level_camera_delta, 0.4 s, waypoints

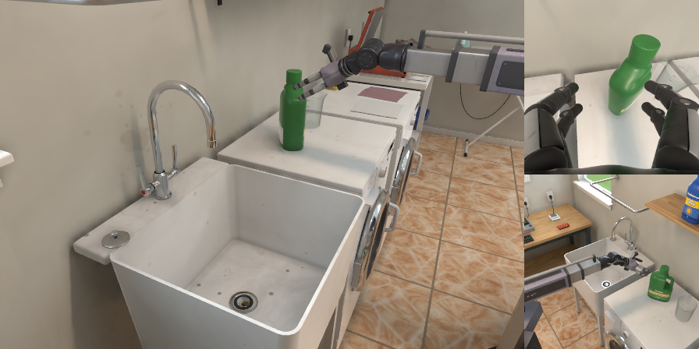R 161 349 1246, -60 55 58, 65 -8 75, 94, tips 18 -55 146, 18 55 147, -18 55 147, -18 -55 147. Camera 1462, 0 48 88, 100 -1 0

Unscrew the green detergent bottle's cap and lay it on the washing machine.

R510493571497516509499t500500500i500500500m500500500r500500500
